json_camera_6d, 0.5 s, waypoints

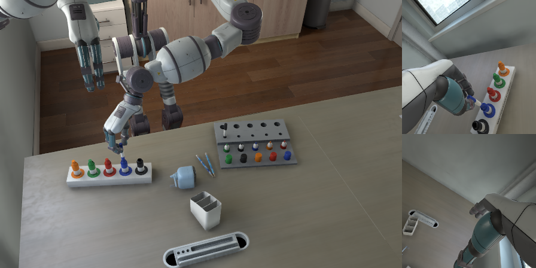R -271 -171 971, -1 71 70, 25 68 -69, 119, tips 21 -14 152, 30 130 154, 6 130 155. L -289 35 1372, 0 73 68, 56 -57 61, 10, tips 20 -44 153, 30 -71 153, 6 -78 155. Camera 1932, 1 -71 -70
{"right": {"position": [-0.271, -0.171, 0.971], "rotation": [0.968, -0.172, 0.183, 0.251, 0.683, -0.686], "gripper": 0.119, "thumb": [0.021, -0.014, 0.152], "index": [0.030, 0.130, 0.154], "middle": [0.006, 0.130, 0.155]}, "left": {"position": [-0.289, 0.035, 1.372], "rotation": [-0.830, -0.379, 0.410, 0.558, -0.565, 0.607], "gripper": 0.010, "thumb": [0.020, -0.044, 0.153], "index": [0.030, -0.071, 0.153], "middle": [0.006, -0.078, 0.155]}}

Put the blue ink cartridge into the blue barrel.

{"right": {"position": [-0.271, -0.171, 0.971], "rotation": [0.968, -0.172, 0.183, 0.251, 0.683, -0.686], "gripper": 0.119, "thumb": [0.021, -0.014, 0.152], "index": [0.030, 0.130, 0.154], "middle": [0.006, 0.130, 0.155]}, "left": {"position": [-0.291, 0.080, 1.416], "rotation": [-0.830, -0.379, 0.410, 0.558, -0.566, 0.607], "gripper": 0.000, "thumb": [0.021, -0.048, 0.152], "index": [0.030, -0.067, 0.152], "middle": [0.006, -0.077, 0.155]}}
